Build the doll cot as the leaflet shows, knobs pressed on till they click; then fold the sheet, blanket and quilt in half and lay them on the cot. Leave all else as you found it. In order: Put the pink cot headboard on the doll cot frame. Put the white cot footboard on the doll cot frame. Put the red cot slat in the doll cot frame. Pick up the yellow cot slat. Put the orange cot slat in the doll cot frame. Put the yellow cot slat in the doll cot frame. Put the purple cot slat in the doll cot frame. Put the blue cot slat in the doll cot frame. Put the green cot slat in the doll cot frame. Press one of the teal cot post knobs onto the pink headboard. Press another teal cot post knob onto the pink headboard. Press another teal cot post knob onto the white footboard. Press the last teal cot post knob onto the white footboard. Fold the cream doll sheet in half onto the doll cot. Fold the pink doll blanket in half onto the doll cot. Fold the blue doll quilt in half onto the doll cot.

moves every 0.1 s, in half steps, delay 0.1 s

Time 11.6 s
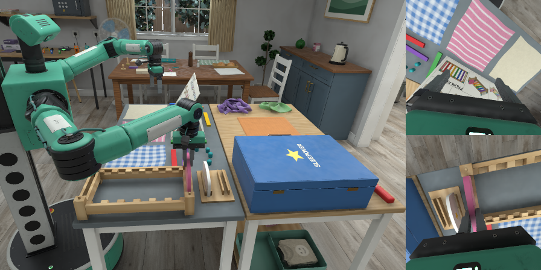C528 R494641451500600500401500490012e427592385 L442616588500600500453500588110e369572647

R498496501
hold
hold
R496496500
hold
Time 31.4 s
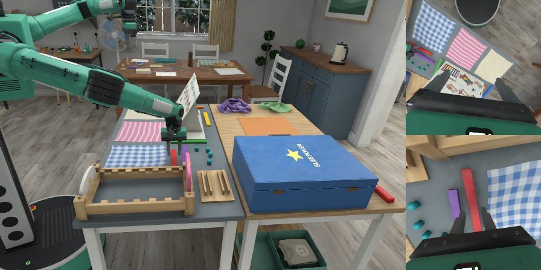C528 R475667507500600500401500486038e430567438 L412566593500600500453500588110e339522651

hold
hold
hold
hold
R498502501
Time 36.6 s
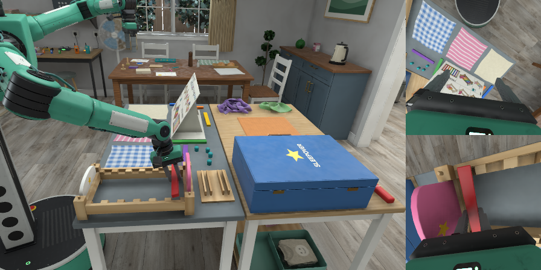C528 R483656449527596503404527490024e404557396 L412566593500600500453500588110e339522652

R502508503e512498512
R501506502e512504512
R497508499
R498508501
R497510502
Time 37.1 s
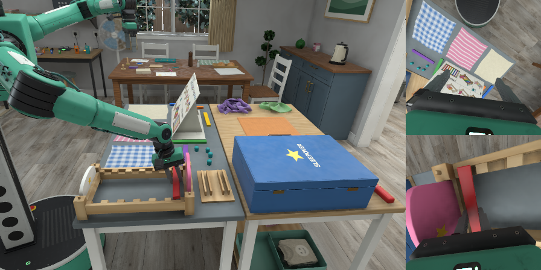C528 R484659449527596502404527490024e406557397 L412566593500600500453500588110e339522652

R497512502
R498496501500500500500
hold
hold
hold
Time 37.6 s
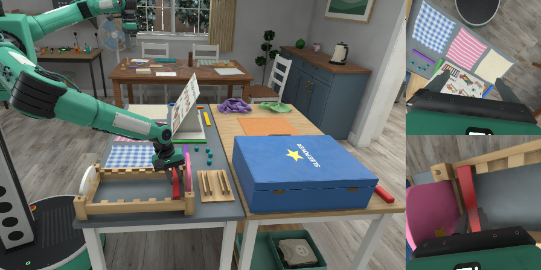C528 R484660449527596502404527490024e406558398 L412566593500600500453500588110e339522651

hold
hold
R496496500502500499500
R494496501
R490498503503500501500
R493502504
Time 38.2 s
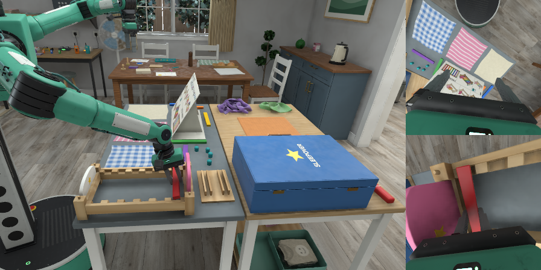C528 R484660449528596503405528490024e406558397 L412566593500600500453500588110e339522652

R497504502
R498506501
R498506501
R497508502
R496508500
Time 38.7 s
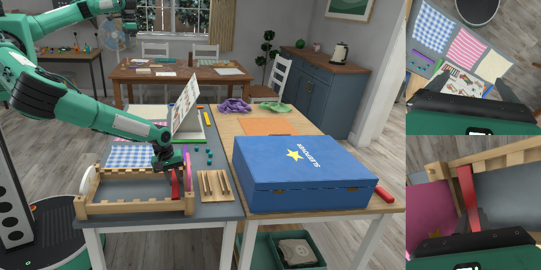C528 R483662450527596504404527490024e406558398 L412566593500600500453500588110e339522652

R497496499
hold
R498494501
hold
hold
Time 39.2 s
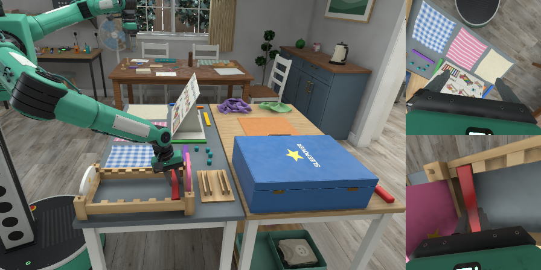C528 R483662449527596504404527490024e406559398 L412566593500600500453500588110e339522652

hold
R498498501500500500510
R498498501
hold
hold
hold
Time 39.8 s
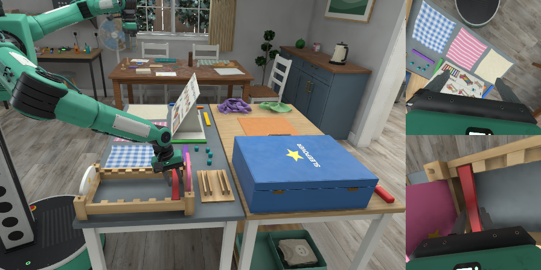C528 R483662450527596504404527490034e406559398 L412566593500600500453500588110e339522652

hold
R493484500
R488468500
R486452499
R481440500
R472426503499498503500
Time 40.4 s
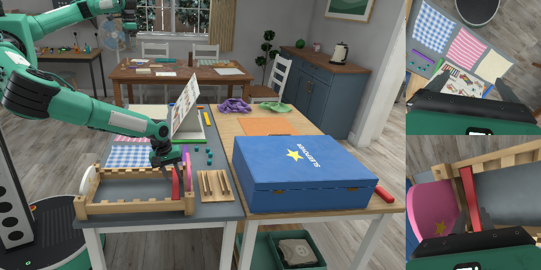C528 R481655449527596504404527490034e404557395 L412566593500600500453500588110e339522652

R464414505499498505500
R456412508498496508500
R451414511497492511500
R450414514497492514500
R449418519497492514500
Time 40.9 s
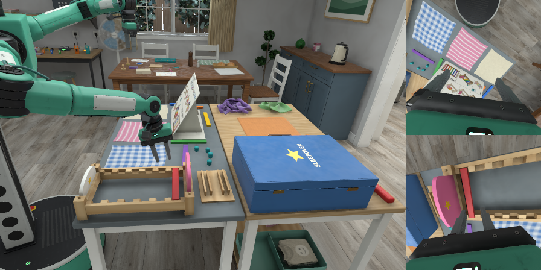C528 R471633451521598503403521485034e395553388 L412566593500600500453500588110e339522652

R447430532497490514500
R446440546497490511500
R446450562498490508500
R447458571499490505500
R446462577499488505500
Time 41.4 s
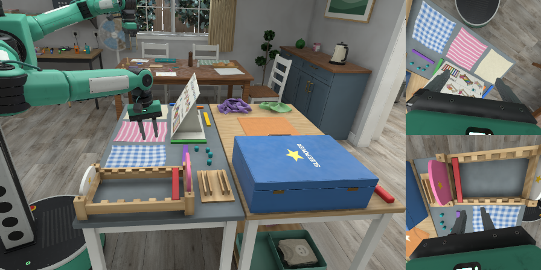C528 R458617462512599503404512477034e394552387 L412566593500600500453500588110e339522652

R445462575499488505503e539486530 Le502502499
R445462575499490505500
R446462574498490504500
R445464575499488505500
R446462574499488505500
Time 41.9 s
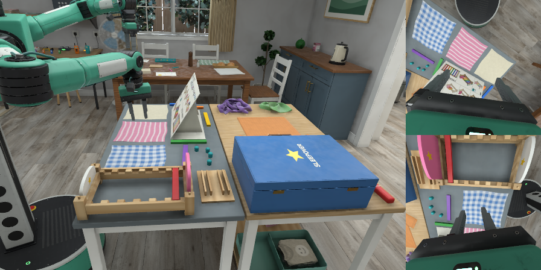C528 R444608482507600501406507467037e403549394 L412566593500600500453500588110e339522651

R446462574499490505500
R445462575499490505500e549476559
R447464571499490505500
R453466565499490505500
R458472555499490503500
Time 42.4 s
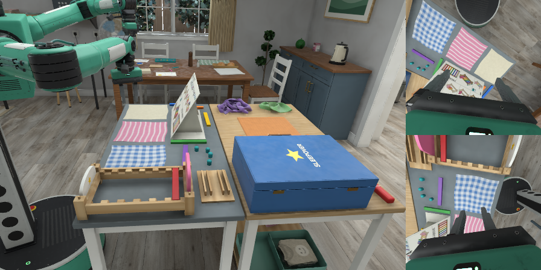C528 R431599501502600500409502458037e415544407 L412566593500600500453500588110e339522651

R466476544499492503500
R474482534
R480486526499498503500
R488492514
hold
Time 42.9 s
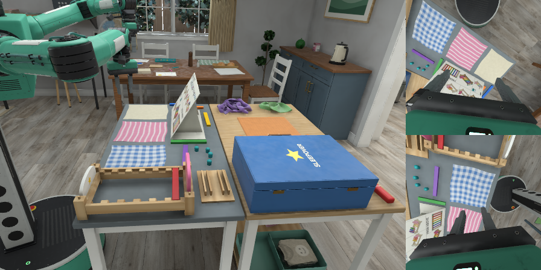C528 R424594511500600500412500453037e421541418 L412566593500600500453500588110e339522651

hold
hold
hold
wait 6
B500503499
B501508498
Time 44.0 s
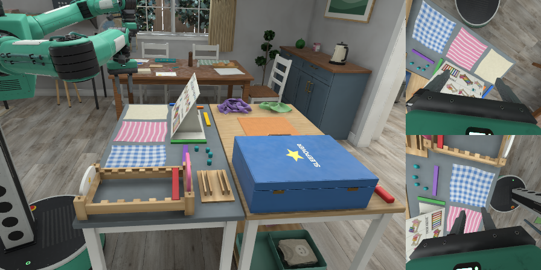C528 R424594511500600500412500453037e422541418 L412566593500600500453500588110e339522651

B502514496
B503521494
B504528492
B505534491
B506539489
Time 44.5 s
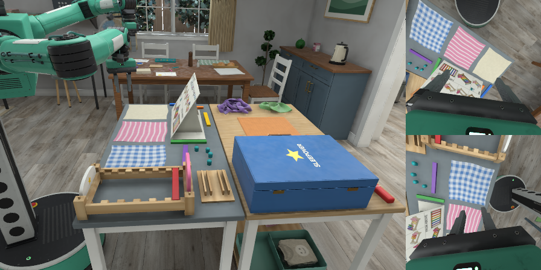C528 R421594517500600500411500455037e417541425 L411566599500600500454500589110e338522659

B507544487
B508549486
B508554485
B509558483
B510563482
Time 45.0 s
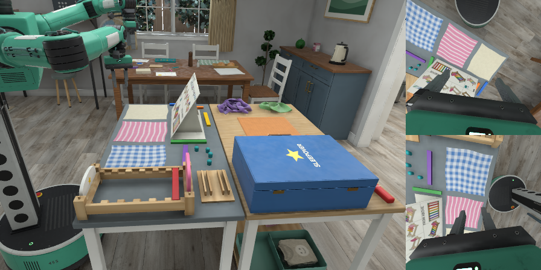C528 R413594534500600500409500459037e405541441 L407566616500600500458500591110e337522679

B510566481
B510568481
B511571480
B512573480
B512574479
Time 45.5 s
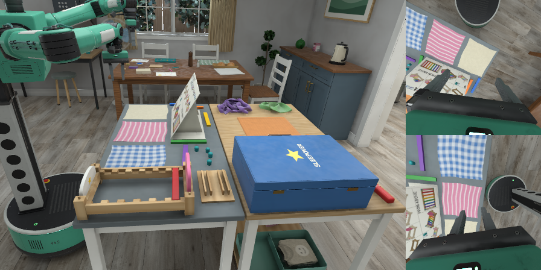C528 R402594559500600500406500465037e388541467 L402566642500600500465500594110e337522709

B512574479
B512575479
B512575479
B511573479
B511571479
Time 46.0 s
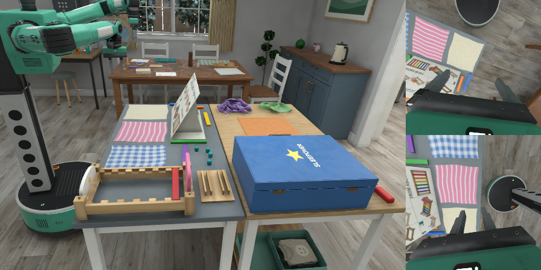C528 R393594588500600500404500473037e372541498 L399566671500600500472500596110e340522743

B511570480
B511567481
B510564482
B509560483
B508556484
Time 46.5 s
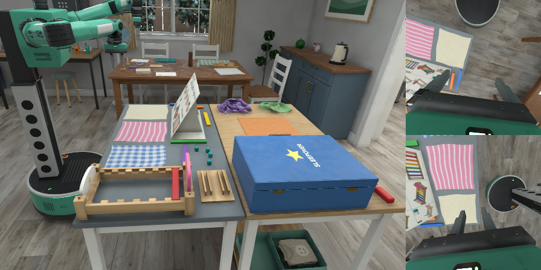C528 R387594615500600500402500480037e359541526 L399566697500600499479500598110e345522774

B508551486
B507547487
B506541488
B505535490
B505530492
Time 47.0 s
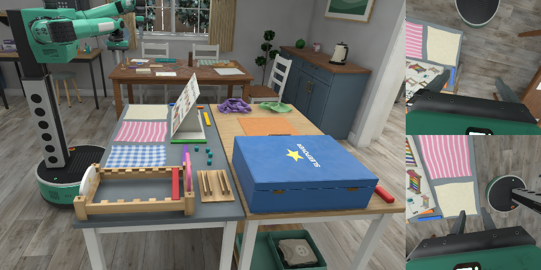C528 R383594636500600499401500485037e350541548 L399566717500600499484501599110e349522795

B504524493
B502517495
B501511497
hold
B502504496
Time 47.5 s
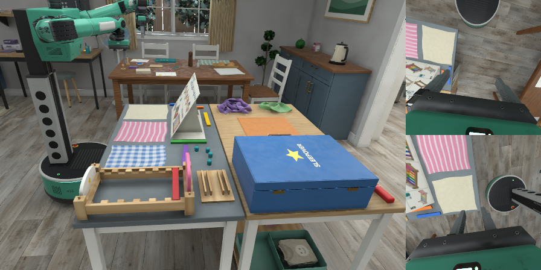C528 R382594644500600499401500487037e347541558 L400566725500600499486501599110e352522805

B504509491
B507517483
B510524477
B514531470
B517538464
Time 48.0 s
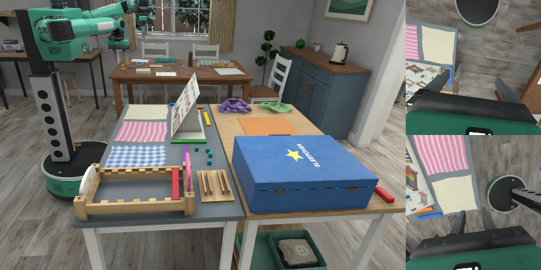C528 R381594645500600500400500492037e343541561 L403566725500600500491500600110e358522808

B519543458
B521548453
B524552449
B527557444
B528560441
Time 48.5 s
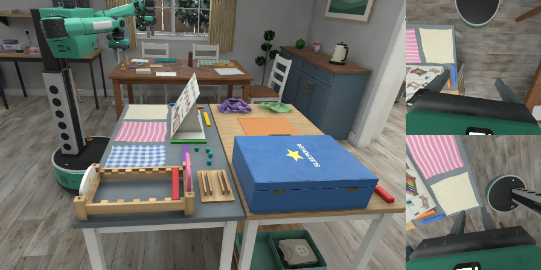C528 R380594651500600500400500507037e329541574 L414566726500600500507500600110e383522815

B529564438
B531566437
B532566436
B532567434
B531566434
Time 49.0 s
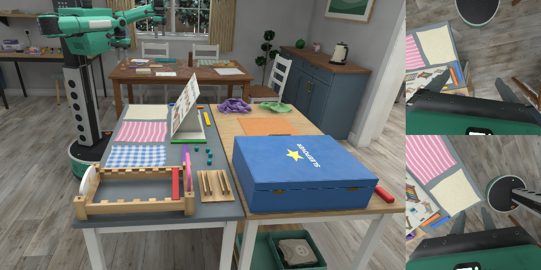C528 R380594659500600500404500530037e313541595 L430565725500600500529500596110e420522818

B531565436
B530564437
B528561440
B527558444
B525554448
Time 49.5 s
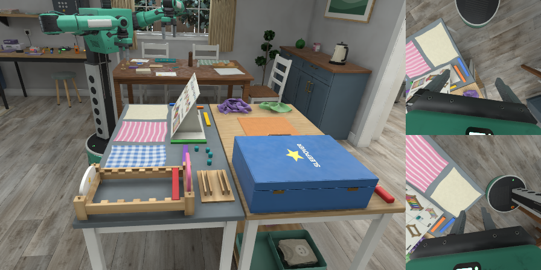C528 R382594667500600500414500551037e302541621 L446566720499600500550500586110e458522813

B522549452
B520544457
B517538463
B514532469
B511525475
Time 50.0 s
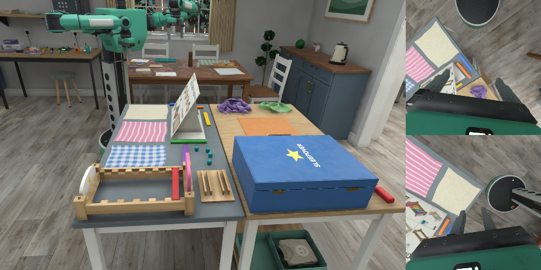C528 R385594673499600500424500565037e298541640 L457566714499600500564501577110e484522803

B508518482
B505512489
hold
B503505496
B506510491
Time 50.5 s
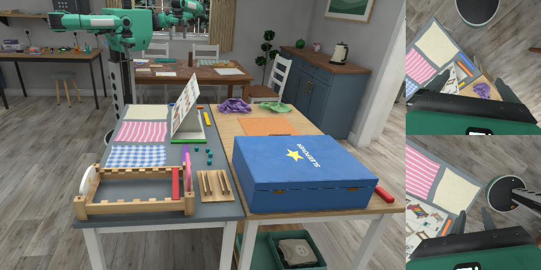C528 R386594675499600500428500569037e297541647 L460566711499600500569501573110e492522799

B511518483
B515525477
B519532471
B523538466
B527543460
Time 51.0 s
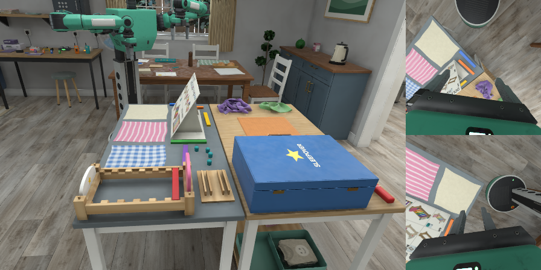C528 R389594675500600500433500574037e299541654 L466566707500600500573500568110e504522793

B530547456
B533552452
B536556448
B538558446
B540561444
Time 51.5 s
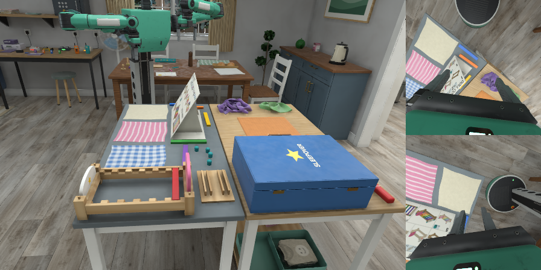C528 R397594677500600500446500584037e305541670 L478566695500600500584500555110e530522773

B540562443
B540561442
B540561443
B538559445
B537557447
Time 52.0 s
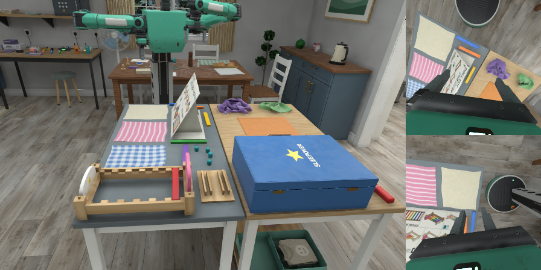C528 R408594676500600500464500593037e316541689 L491566677499600500593500536110e557522743

B535554450
B532550454
B528545458
B525540463
B521534469
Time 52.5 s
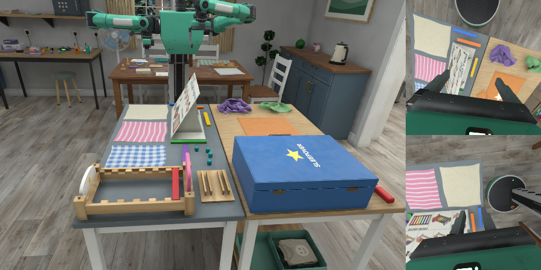C528 R417594674499600500481500598037e328541703 L499566660499600500598501519110e576522713

B517528475
B513521481
B508514487
B504506494
hold
